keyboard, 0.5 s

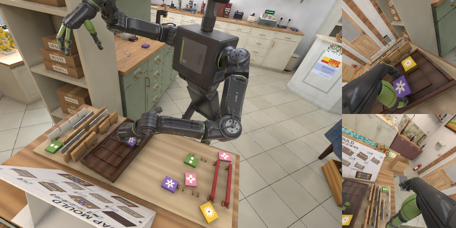R -287 227 594, 0 100 0, -74 0 -67, 96, tips 15 -12 123, 21 106 124, 4 106 125, -13 107 122, -28 104 102. L -126 589 502, -2 100 9, 90 6 -44, 53, tips 15 -12 125, 24 -79 125, 6 -80 125, -10 -42 56, -22 -41 51. Base. Camera 647, 6 64 77, 99 -10 0

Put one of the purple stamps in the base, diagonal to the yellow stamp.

L> z8 thumb 0 5 0 index 0 -6 0 middle 0 -6 0 ring 0 1 2 little 0 1 2
